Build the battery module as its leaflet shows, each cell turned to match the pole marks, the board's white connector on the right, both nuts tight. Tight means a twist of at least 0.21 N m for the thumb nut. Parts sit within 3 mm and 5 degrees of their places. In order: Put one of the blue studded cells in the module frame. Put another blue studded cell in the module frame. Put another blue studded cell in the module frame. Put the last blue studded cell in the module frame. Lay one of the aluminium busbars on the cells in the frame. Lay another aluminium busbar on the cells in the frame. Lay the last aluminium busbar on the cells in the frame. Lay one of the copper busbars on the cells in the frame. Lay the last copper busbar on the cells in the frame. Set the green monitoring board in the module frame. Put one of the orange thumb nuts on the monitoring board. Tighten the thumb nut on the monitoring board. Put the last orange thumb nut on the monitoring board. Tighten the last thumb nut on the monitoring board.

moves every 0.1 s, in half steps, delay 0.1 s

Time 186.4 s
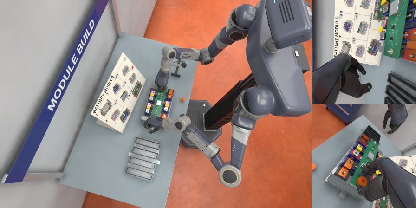C570 R528778376500600501475501403019t516532624i524565625m506566624r490540563l479539556e597759423 L505766303456580459569500427013t516473625i515434625m506457574r490460566l479461560e595715245

Ri498486496m500487495r500500497l500500498
Rt503527489r500500497l500500498
hold
R502498500500504500500r500501497l500501498
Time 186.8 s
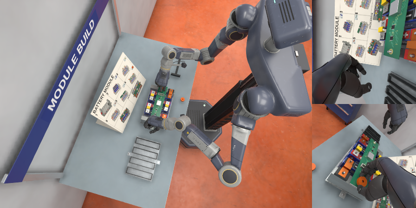C570 R528778376500600501475501403018t516532624i524565625m506566624r490540559l479540553e597759423 L505766303456580459569500427013t516473625i515434625m506457574r490460566l479461560e595715245

R502498500500512500500
R502500500500522502500
R500500500500534502500r499501499l500501499
R500498502500540500500t504532486i498485495m500486494
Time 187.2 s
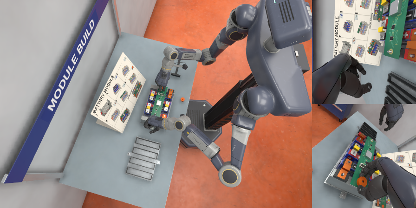C570 R528778376500600500463500407018t514532624i524564625m506566624r490541557l479541552e599760423 L505766303456580459569500427013t516473625i515434625m506457574r490460566l479461560e595715245

R500498502500544500500t506535483i497484494m500484493r500502499
R498500502500544500500t508536482i497482494m500483493
R498498502500544502500t509536482i496483493
R497498504500544502500
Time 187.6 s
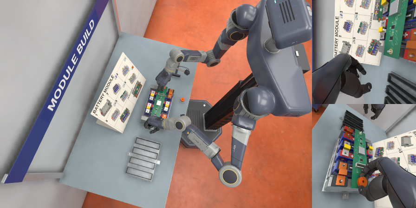C570 R528778375501600500433500426017t512532623i525563625m507566625r490543556l478542551e608761421 L506766303456580459569500427013t516473625i515434625m506457574r490460566l479461560e594715245

R497498504500546500500m499482492
R497498504502546500500
R497498506502546502500t511537482
R497498506500546502500
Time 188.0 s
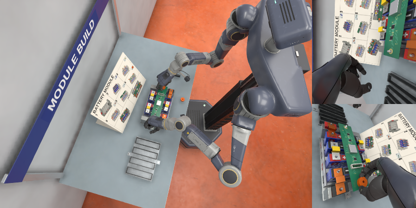C570 R528778375501600500412501452017t510532623i524563625m507566625r490543556l478542551e612762420 L506766303456580459569500427013t516473625i515434625m506457574r490460566l479461560e594715245

R497498508500546500500t513537481m498482492
R497498508500546500500
R494498509502546502500t515537481
R494498509502546502500
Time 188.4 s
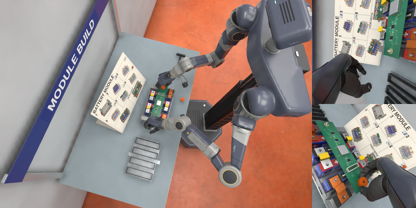C570 R528778375500600499402500483017t509533623i524563624m506566625r490543556l478542551e612762420 L506766303456580459569500427013t516473625i515434625m506457574r490460566l479461560e594715245

R496498510502546500500t517537481
R496498510500544500500
R497498508500534500500
R499498506502524500500
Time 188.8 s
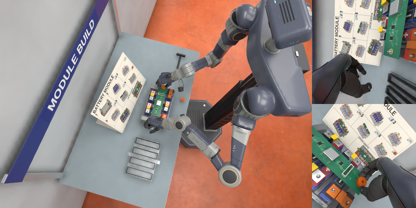C570 R528778375500600499400500509016t509533623i524563624m506564624r490543556l478542551e609761420 L505766303456580459569500427013t516473625i515434625m506457574r490460566l479461560e594715245

R499498506502514500500t519537480i497483493m499485493
hold
hold
Rt520537480i496482493
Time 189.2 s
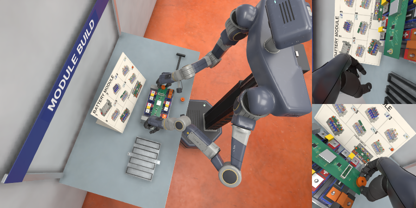C570 R528778375500600500401500516015t509533623i525564624m505563624r490543556l478542551e607761419 L506766303456580459569500427013t516473625i515434625m506457574r490460566l479461560e594715245

Rt513523491i497488496m500492497
Rt501504499i499497499m500500499
Rt499499500i500501500m500502500
Rt500498500i500502500m500504500
Rt501498500i500503500m500505501
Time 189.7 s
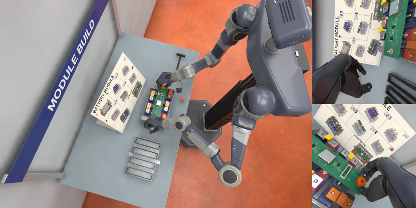C570 R528778376500600500401500517018t508531623i525565625m505563623r490543556l478542551e607761419 L505766303456580459569500427013t516473625i515434625m506457574r490460566l479461560e594715245

Rt502493500i500506500m500507501r500499501l500499501
Rt505488500i500508500m501508501r500497503
Rt506490501i499505501r500498506l501498505
Rt504495501l501499504
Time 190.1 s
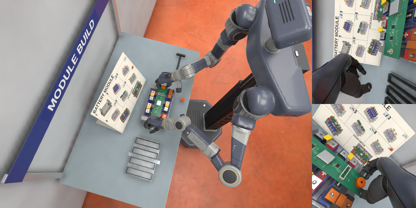C570 R528778376500600500401500517033t511523623i525571625m505571625r490541557l478541552e606761419 L505766303456580459569500427013t516473625i515434625m506457574r490460566l479461560e595715245

Rt502500501r500500503l501498504
R502500502r500500502l500499503
Ri500501500r500500502
Rr500500502
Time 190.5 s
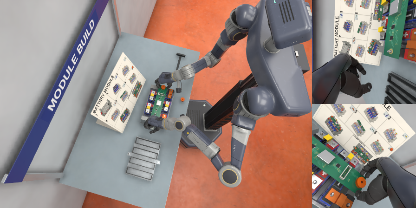C570 R528778376500600500401500517040t515519625i524574626m506574625r490540563l479538557e606761419 L505766303456580459569500427013t516473625i515434625m506457574r490460566l479461560e595715245

Rr500500502l500500501
Rr500500502l500500501
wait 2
R504500499l501501501
hold
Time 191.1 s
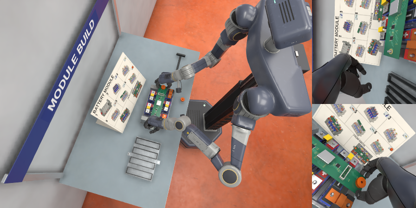C570 R528778376500600500401500517040t515519625i524575626m506574625r490540566l478539559e606761419 L505766303456580459569500427013t516473625i515434625m506457574r490460566l479461560e595715245

hold
hold
R502498502500482500500
R502498502500462500500
R502500502500440500500
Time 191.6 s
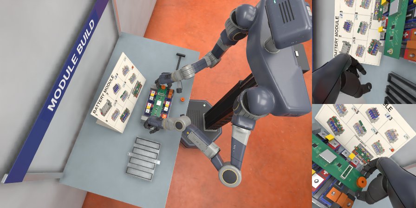C570 R528778375500600500401500512040t515519625i524575626m506574625r490540566l479539560e607761420 L505766303456580459569500427013t516473625i515434625m506457574r490460566l479461560e595715245

R504500501498422500500
R502498502498414500500
R502498502500416502500
R500498500500432502500
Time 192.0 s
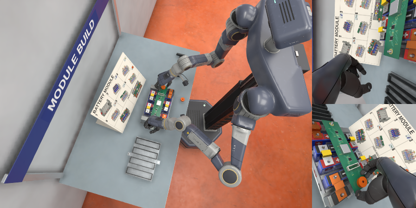C570 R528778375501600500409501459040t515519625i524575626m506574625r490540566l479539560e612762420 L506766303456580459569500427013t516473625i515434625m506457574r490460566l479461560e595715245

R502498500500454500500
R502498502500476500500
hold
hold
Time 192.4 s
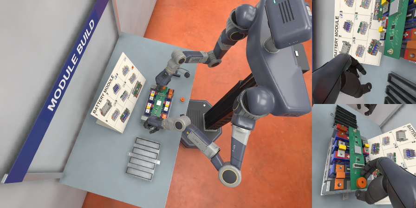C570 R528778375500600501430501428040t515519625i524575626m506574625r490540566l479539560e608761420 L505766303456580459569500427013t516473625i515434625m506457574r490460566l479461560e595715245

hold
Rt500505500i500495500m501497501
Rt500506500i500494500m501496501
Rt500506500i500494500m500495500
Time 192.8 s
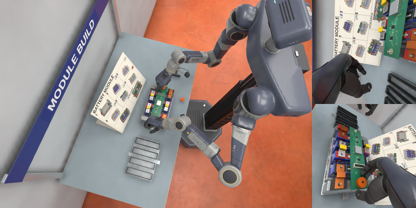C570 R528778375500600501431501428035t515522625i524572626m506572625r490540566l479539560e608761420 L505766303456580459569500427013t516473625i515434625m506457574r490460566l479461560e595715245

Rt500505500i500494500m500494500
Rt500505500i500494500m500494500
Rt500505500i500494500m500495500
Rt500500499i500494500m500494500
